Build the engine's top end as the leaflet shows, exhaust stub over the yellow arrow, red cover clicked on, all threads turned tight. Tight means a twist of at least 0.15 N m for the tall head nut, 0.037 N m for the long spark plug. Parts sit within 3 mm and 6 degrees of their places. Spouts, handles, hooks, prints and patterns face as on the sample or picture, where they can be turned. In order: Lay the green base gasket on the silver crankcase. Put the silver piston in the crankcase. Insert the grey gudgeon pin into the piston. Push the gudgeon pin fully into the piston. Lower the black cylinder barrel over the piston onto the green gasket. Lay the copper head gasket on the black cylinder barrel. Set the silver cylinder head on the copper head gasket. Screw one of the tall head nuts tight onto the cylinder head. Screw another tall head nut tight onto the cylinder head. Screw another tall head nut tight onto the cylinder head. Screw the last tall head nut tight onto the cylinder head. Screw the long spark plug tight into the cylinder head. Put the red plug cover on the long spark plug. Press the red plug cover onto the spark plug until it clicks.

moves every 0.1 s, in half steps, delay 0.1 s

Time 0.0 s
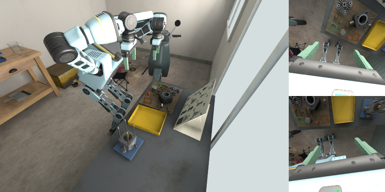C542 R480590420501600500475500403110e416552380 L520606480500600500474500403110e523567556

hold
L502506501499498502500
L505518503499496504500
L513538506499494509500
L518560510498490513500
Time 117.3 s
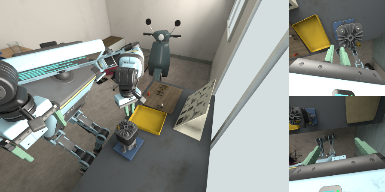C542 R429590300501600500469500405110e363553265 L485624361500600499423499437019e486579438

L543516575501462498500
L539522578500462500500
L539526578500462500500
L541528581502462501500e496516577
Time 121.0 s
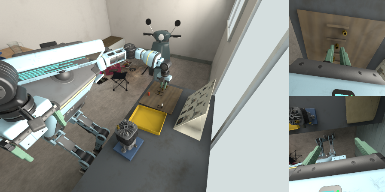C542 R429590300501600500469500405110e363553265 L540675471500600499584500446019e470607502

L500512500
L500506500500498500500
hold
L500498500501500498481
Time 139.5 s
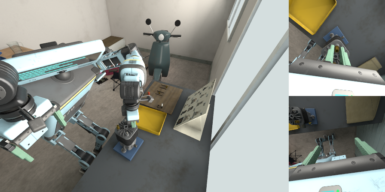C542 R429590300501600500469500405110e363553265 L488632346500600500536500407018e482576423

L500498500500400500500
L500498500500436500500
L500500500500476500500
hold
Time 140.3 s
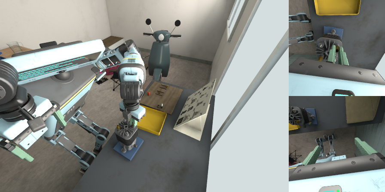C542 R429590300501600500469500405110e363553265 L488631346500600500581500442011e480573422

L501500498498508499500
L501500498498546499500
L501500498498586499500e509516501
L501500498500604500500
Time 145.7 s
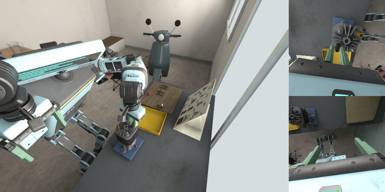C542 R429590300501600500469500405110e363553265 L488632346501600499418501558018e487590422

hold
hold
hold
L500500500500504500500
L500500500500536500500
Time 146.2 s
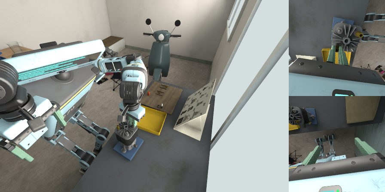C542 R429590300501600500469500405110e363553265 L488632346500600500419501558010e487590422

L500500500500576500500e501504498
L500500500500598500500
L500500500500604500500
L500500500500604500500e501506498
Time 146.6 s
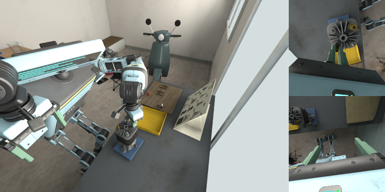C542 R429590300501600500469500405110e363552265 L488632346500600500453501588010e487591422

L500500500500602500500
L500500500500580500500
L500500500500548500500
L500500500500482500500
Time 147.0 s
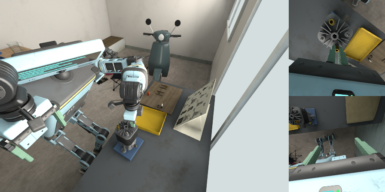C542 R429590300501600500469500405110e363552265 L488632346500600500520500598010e487593422

hold
hold
hold
hold
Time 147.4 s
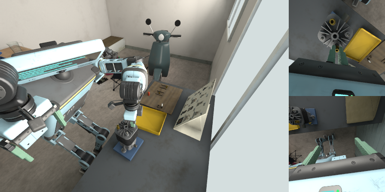C542 R429590300501600500469500405110e363552265 L488632346500600500513500599010e487593421

L500500500500524500500
L500500500500550500500e500500500
L500500500500554500500
L499500502500546500500
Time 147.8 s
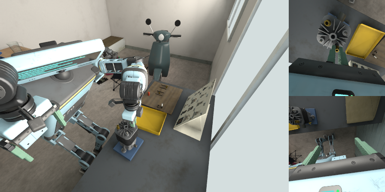C542 R429590300501600500469500405110e363552265 L488632346500600500533500594010e487593421

L499500502500528500500
hold
hold
L499500502500504500510
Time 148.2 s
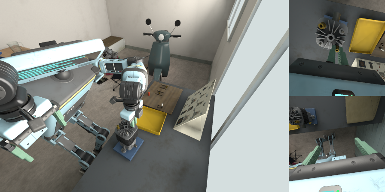C542 R429590300501600500469500405110e363552265 L488632346500600500547500588010e488594421

L499500502500504500509
hold
hold
L501498498
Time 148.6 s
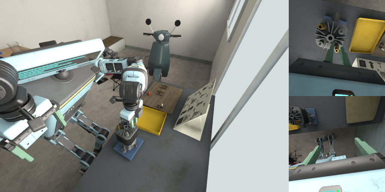C542 R429590300501600500469500405110e363552265 L487632346500600500549500587019e488594421

L502486501
L503474507500498500500e497480508
L511472527500488500500e500468529
L519480550500478500500e504468554
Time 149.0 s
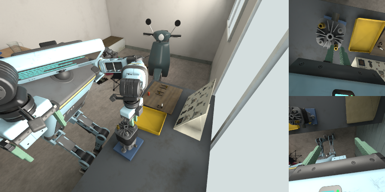C542 R429590300501600500469500405110e363552265 L488628347500600500548500588019e487592422

L527500574500470500500e512488574
L534520589500466500500e516508591
L537530595500462500500e514520597
L537530595500462500500e508520595
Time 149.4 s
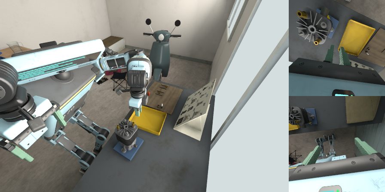C542 R429590300501600500469500405110e363552265 L494629363501600500526500597019e489589437

L537530595500462500500e501518595
L536532597502462501500e496522591
L537530595502462501500e490520590
L538530596500462500500e483516588
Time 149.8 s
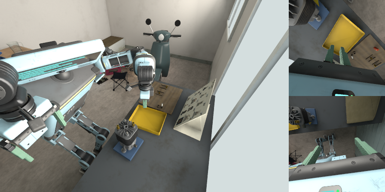C542 R429590300501600500469501405110e363552265 L502636384500600500498500600019e490593457

L538530596500462500500
L537530595500462500500
L537530595500460500500
L536530597502462501500
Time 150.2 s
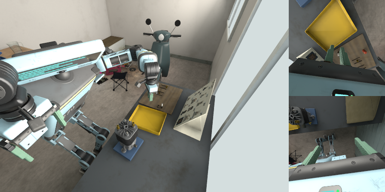C542 R429590300501600500469501405110e363553265 L510643405501600499469501595019e486598475

L536530597502462501500e468514565
L537530595500462500500
L537528595500462500500
L537532595501462498500
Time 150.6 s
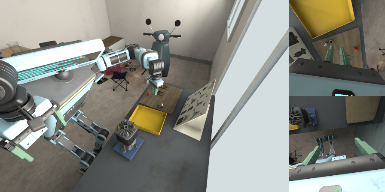C542 R429590300501600500469500405110e363552265 L518649425500600499443501582019e479602490

L536530592501462498500
L534528589500462500500
L530530581500462500500
L528530570500464500500
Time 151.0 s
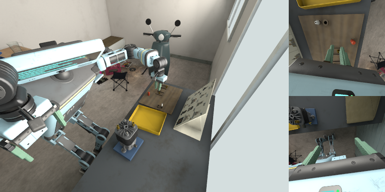C542 R429590300501600500469500405110e363552265 L526655445500600499422501563019e472606499

L524534560502468501500
L520536552502474501500
L514534536501482498500
L508528520501488498500
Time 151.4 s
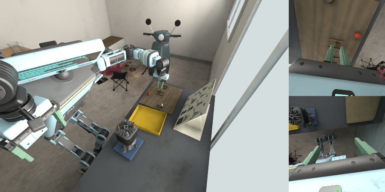C542 R429590300501600500469500405110e363552265 L531663457500600499410500544019e469609503

L503518507500494500500
hold
hold
hold
hold
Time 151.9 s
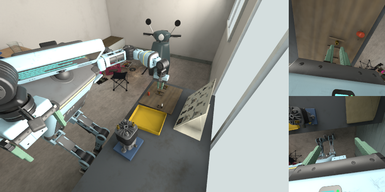C542 R429590300501600500469500405110e363552265 L531666459500600499409500541019e468610504

L500512500
L500526500
L500540500
L500546500
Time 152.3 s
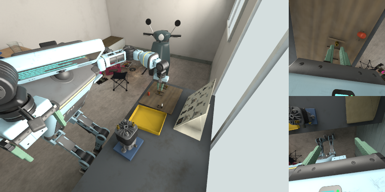C542 R429590300501600500469500405110e363552265 L531669459500600499409500541019e468611504

L500540500
L499526502e500500500
L500512500
L500504500
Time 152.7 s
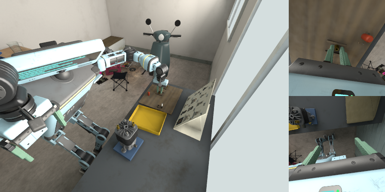C542 R429590300501600500469500405110e363552265 L531677459500600499409500541019e468613503

hold
L500500500500500500481
hold
hold
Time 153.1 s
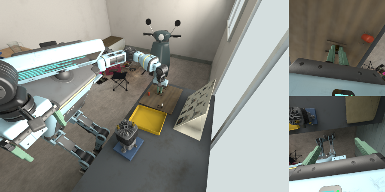C542 R429590300501600500469500405110e363552265 L531677459500600499409500541011e469613503

hold
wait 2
L500486500
L500470500
L495448489501490498500
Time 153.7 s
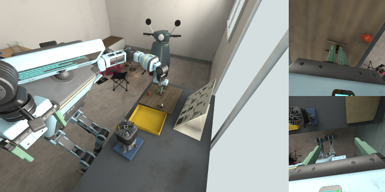C542 R429590300501600500469500405110e363552265 L532675459500600499409501541010e468612503

L489436478500480500500
L485440465500474500500
L480454455500472500500
L476462447500468500500
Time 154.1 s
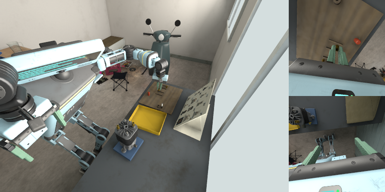C542 R429590300501600500469500405110e363552265 L529663453501600500404501527010e469610503

L473464440499464502500e518484481
L470462431499462502500e522480474
L467462424502462501500
L463460419500462500500
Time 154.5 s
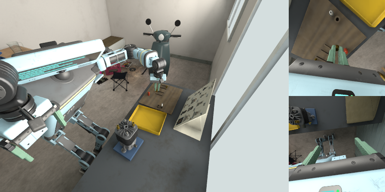C542 R429590300501600500469500405110e363552265 L523655440501600500400501500010e472606500

L462460418500462500500
L463460419500462500500
L464460418500462500500e530474453
Re500500500 L464460418499462502500e528470449
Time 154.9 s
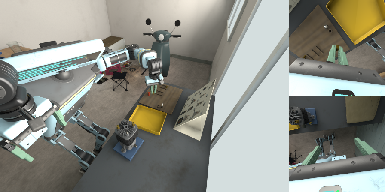C542 R429590300501600500469500405110e363552265 L515646422501600500404501472010e478603491

L463460419499460502500e526474448
L463462419500460500500e526476440
L463458419500462500500e523470438
L462460418500462500500e520468436
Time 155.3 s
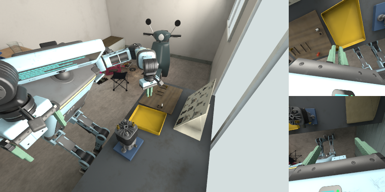C542 R429590300500600500469500405110e363552265 L505637403501600500418501443010e485595476

L464458418498462499500e516462431
L464460418499462502500
L463460419499460502500
L463462419500460500500
